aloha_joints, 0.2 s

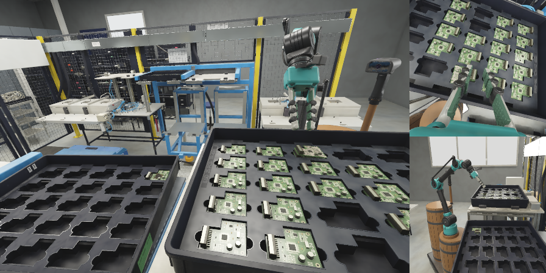R joints -22 -18 57 18 56 -34, 589 181 1377, 43 45 -79, 76 -65 4, 28. Camera 1073 429 1583, -48 -76 -44, -83 56 -6
[-0.378, -0.322, 0.993, 0.317, 0.974, -0.598, 0.24]

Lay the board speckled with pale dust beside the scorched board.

[-0.382, -0.330, 1.018, 0.316, 0.974, -0.594, 0.24]
